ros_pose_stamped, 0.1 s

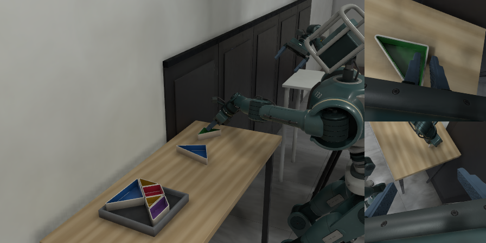R 315 -380 322, 51 54 -67, 86 -36 36, 110. L 627 -147 36, 68 2 -74, 2 -100 0, 18. Base. Camera 13 1578 841, 37 -84 -39, -92 -39 -3
right_pose: {position: {x: 0.3152, y: -0.3800, z: 0.3216}, orientation: {x: -0.722, y: -0.561, z: -0.401, w: 0.062}}
right_gripper: {position: 0.1100}
left_pose: {position: {x: 0.6266, y: -0.1472, z: 0.0362}, orientation: {x: -0.931, y: -0.011, z: -0.364, w: 0.006}}
left_gripper: {position: 0.0179}
base: {forward: 0.0000, left: 0.0000, turn_left: 0.000}

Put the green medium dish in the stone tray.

right_pose: {position: {x: 0.3151, y: -0.3801, z: 0.3214}, orientation: {x: -0.721, y: -0.561, z: -0.401, w: 0.062}}
left_pose: {position: {x: 0.6256, y: -0.1470, z: 0.0362}, orientation: {x: -0.931, y: -0.011, z: -0.364, w: 0.005}}
left_gripper: {position: 0.0000}
base: {forward: 0.0000, left: 0.0002, turn_left: 0.000}
